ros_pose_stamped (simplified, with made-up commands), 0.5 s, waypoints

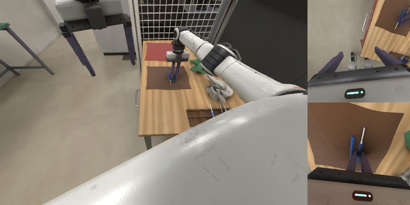R 583 -407 878, -15 7 -99, -39 -92 0, 16. L 474 -41 1147, 0 0 -100, 0 -100 0, 128. Base. Head -26 54. Camera 135 -32 1361, 52 -25 -81, -44 -90 0
right_pose: {position: {x: 0.5825, y: -0.4070, z: 0.8778}, orientation: {x: -0.977, y: 0.199, z: 0.078, w: 0.018}}
right_gripper: {position: 0.0164}
left_pose: {position: {x: 0.4736, y: -0.0407, z: 1.1469}, orientation: {x: 1.000, y: 0.001, z: -0.001, w: 0.000}}
left_gripper: {position: 0.1280}
base: {forward: 0.0000, left: 0.0000, turn_left: 0.000}
head: {pan: -0.450, tilt: 0.950}

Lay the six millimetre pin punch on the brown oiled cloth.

right_pose: {position: {x: 0.5808, y: -0.4067, z: 0.9044}, orientation: {x: -0.977, y: 0.199, z: 0.077, w: 0.018}}
left_pose: {position: {x: 0.4733, y: -0.0405, z: 1.1471}, orientation: {x: 1.000, y: 0.001, z: 0.000, w: 0.000}}
